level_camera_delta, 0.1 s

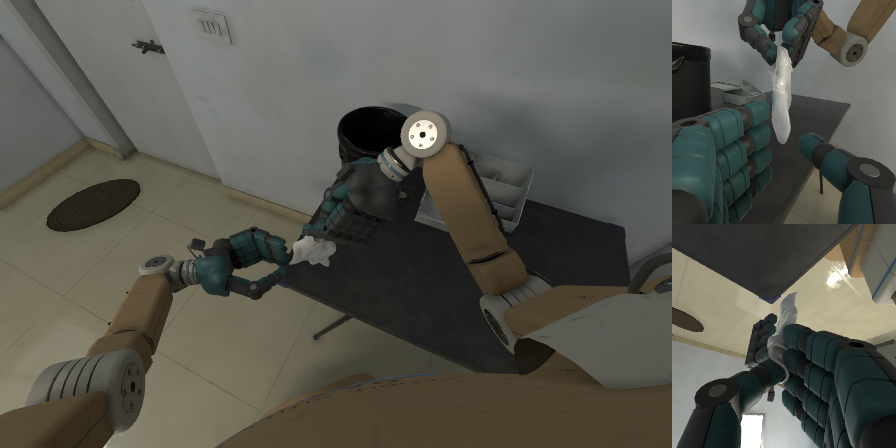R -18 505 356, -63 76 -17, 26 0 -97, 0, tips 0 -12 180, 43 9 184, 14 9 184, -14 9 184, -43 9 184. L -138 616 330, 99 -1 11, 11 -7 -99, 31, tips 0 30 180, 43 -27 183, 14 -27 183, -14 -27 183, -43 -27 183. Camera 1488, 0 81 59, 100 0 0

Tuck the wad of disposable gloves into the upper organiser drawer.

R500500500500500500500t500527485i500486494m500486494r500486494l500486494 L515505503500500501496t500498500i500501500m500501500r500501500l500501500
